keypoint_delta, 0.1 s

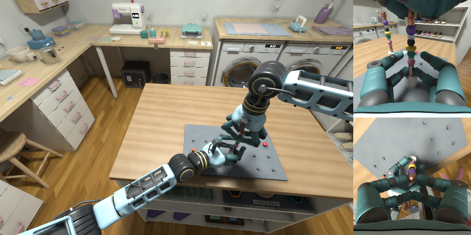R 203 412 302, 0 100 0, 77 0 -64, 9, tips 19 -13 107, 19 13 108, -19 5 106, -19 -5 106. L 214 479 314, 90 11 42, 42 0 -91, 32, tips 19 24 131, 19 -24 131, -19 -13 129, -19 9 128. Base. Camera 562, 0 72 69, 100 0 0

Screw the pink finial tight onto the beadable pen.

R497499503509499497489499503t500511491i500482485m500485486r500515486 L500500500498500504502500495t500500500i500500500m500515493r500487493 B500500500
